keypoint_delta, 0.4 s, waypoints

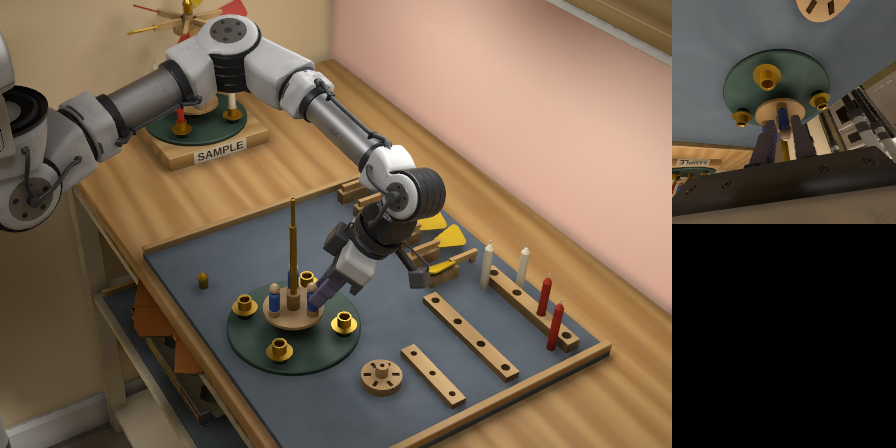R -2 873 997, -52 85 11, -22 -1 -97, 22. Base. Camera 973, 1 60 80, 100 -2 0

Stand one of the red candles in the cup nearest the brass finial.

R545460497518512494519512494 B500500500
